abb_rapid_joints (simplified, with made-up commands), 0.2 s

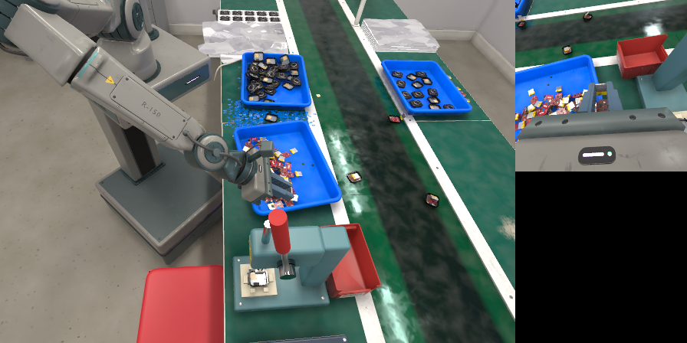R joints 53 59 51 108 -124 -8 -127, 657 -13 131, 58 54 -61, 68 -73 -1, 18. Torso joints 521. Camera 823 -370 696, -36 50 -79, 76 65 6
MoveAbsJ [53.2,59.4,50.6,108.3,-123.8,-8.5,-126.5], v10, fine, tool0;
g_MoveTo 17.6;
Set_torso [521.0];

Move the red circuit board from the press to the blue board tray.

MoveAbsJ [46.9,58.2,51.4,109.7,-120.7,-1.0,-124.1], v300, fine, tool0;
g_MoveTo 12.1;
